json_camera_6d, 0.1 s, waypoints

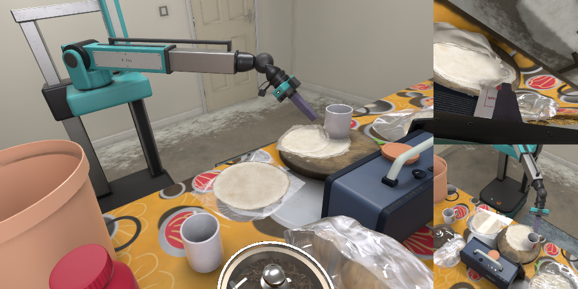R 354 -102 937, 67 74 -3, 55 -47 69, 0. Camera 1246, -12 -86 -50
{"arm": {"position": [0.354, -0.102, 0.937], "rotation": [-0.495, 0.475, 0.728, 0.552, -0.475, 0.685], "gripper": 0.000}}

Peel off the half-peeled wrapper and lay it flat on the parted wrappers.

{"arm": {"position": [0.346, -0.108, 0.931], "rotation": [-0.495, 0.475, 0.728, 0.552, -0.475, 0.685], "gripper": 0.000}}
